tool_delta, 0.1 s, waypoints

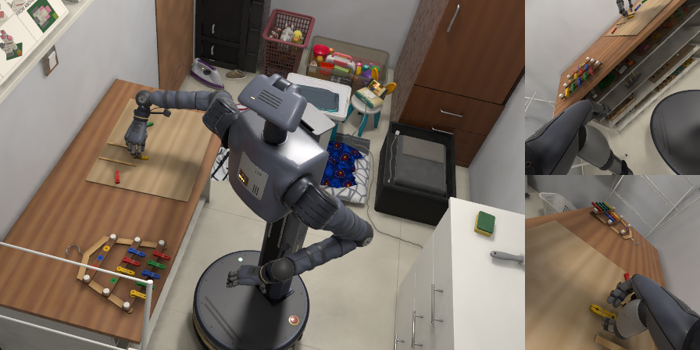R -328 1573 1476, -1 100 0, -24 0 -97, 24, tips 15 27 125, 21 66 126, 4 66 126, -11 48 117, -21 39 60. L 128 1587 898, 0 100 0, 94 0 -35, 96, tips 15 12 123, 21 -106 124, 4 -106 125, -13 -107 122, -28 -104 102. Base. Camera 1622, 8 74 66, 99 -11 0

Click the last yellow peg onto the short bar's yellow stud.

R500500515499500493501t500500500i500500500m499500499r499500500l500500500 L500500500501499500500 B500500500
